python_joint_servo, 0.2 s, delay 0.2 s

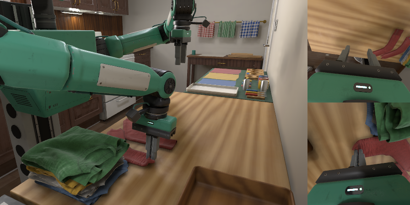R joints 102 29 -110 104 -81 78 -18, 540 -109 22, -6 -6 -100, -100 1 6, 3. L joints 110 54 -85 113 110 -105 62, 493 260 239, -1 -1 -100, 0 -100 1, 56. Torso joints 501. Base. Camera 773 -576 352, -41 85 -32, 90 43 -1
right.servo_j([1.785, 0.514, -1.919, 1.824, -1.407, 1.370, -0.316])
right.gripper.move(0.003)
left.servo_j([1.918, 0.951, -1.477, 1.972, 1.917, -1.828, 1.081])
left.gripper.move(0.056)
torso.move(0.501)
base.move(0.000, 0.000, 0.000)

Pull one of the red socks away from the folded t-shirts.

right.servo_j([1.861, 0.545, -1.900, 1.908, -1.380, 1.378, -0.269])
right.gripper.move(0.000)
